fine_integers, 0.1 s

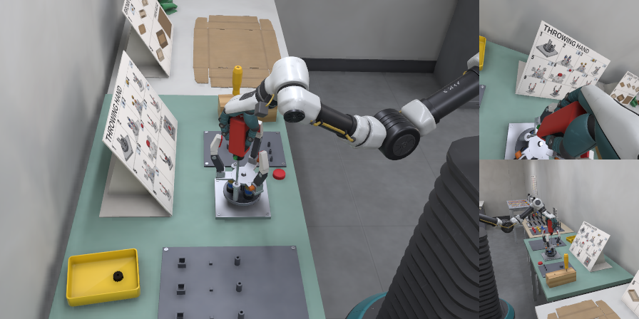R 645 -249 259, -1 -1 -100, 76 -65 0, 35, tips 16 21 124, 20 72 126, 4 72 125, -13 71 122, -28 68 109. Base. Camera 917 653 1013, -22 -72 -66, -97 25 6
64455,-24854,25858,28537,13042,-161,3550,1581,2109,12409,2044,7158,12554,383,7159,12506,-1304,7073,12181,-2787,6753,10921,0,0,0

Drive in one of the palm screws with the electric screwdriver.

64266,-24783,24577,28611,13089,-364,2050,1893,6196,10814,2004,4808,11847,425,5969,12182,-1185,6479,12002,-2778,6739,10919,4,-1,-5
